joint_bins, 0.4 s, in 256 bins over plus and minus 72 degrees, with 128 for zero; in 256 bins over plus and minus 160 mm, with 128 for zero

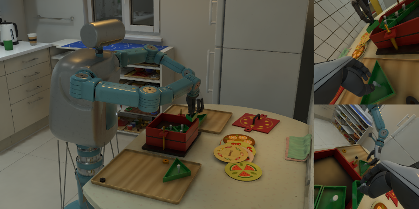R joints 92 7 -82 68 98 -59 -30, 540 88 926, 1 2 -100, 6 100 3, 4, tips 15 36 124, 24 54 126, 6 56 125. L joints 99 63 -110 87 116 -37 -41, 554 331 839, 0 0 -100, -66 75 0, 21, tips 15 -29 124, 24 -65 125, 6 -64 125. Torso joints 246. Base. Camera 661 -1654 1614, -16 92 -35, 99 17 -1

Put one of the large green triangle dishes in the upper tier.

125 130 128 130 128 129 128 0 128 128 128 128 128 128 128 128 128 122 126 129 125 130 131 124 55 128 128 128 128 128 128 128 128 128 128 128 128 128
